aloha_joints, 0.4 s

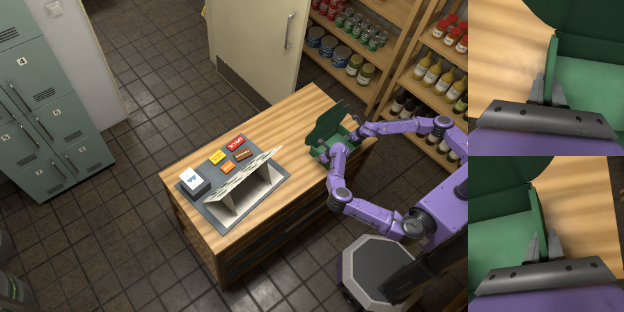R joints 75 27 90 80 31 78 38, 645 -101 889, 48 -1 -88, 2 -100 2, 15. L joints 88 29 73 83 43 70 48, 638 130 888, 47 3 -88, 3 -100 -2, 14. Torso joints 780. Base. Camera 43 1091 2583, 44 -30 -85, -58 -81 -2
[1.528, 0.512, 1.271, 1.455, 0.753, 1.214, 0.842, 0.15, 1.318, 0.464, 1.566, 1.394, 0.540, 1.366, 0.661, 0.16, 0.780, 0.000, 0.000, 0.000]

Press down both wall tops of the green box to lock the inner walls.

[1.518, 0.479, 1.229, 1.437, 0.682, 1.214, 0.877, 0.28, 1.314, 0.431, 1.522, 1.362, 0.484, 1.369, 0.682, 0.28, 0.778, 0.000, 0.000, 0.000]
